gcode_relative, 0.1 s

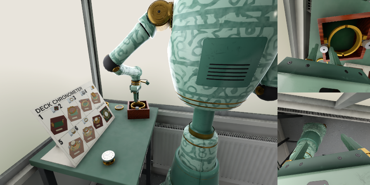R 263 -171 160, 1 0 -100, 28 -96 0, 110. L 266 415 86, 0 0 -100, -100 9 0, 36. Base. Camera -682 196 517, 91 19 -36, 20 -98 -2

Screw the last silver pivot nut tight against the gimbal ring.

T2 G91 G1 X0.7 Y0.0 Z0.0 A0.0 B0.0 C12.8 S35.8
